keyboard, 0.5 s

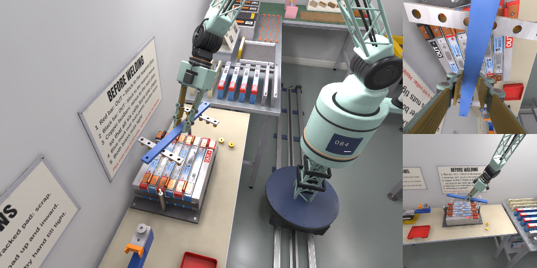R -77 643 710, -30 84 -45, 83 0 -55, 31. Camera 904, 0 70 72, 100 0 0

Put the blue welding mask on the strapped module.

> a18 f49 s33 q17 x31
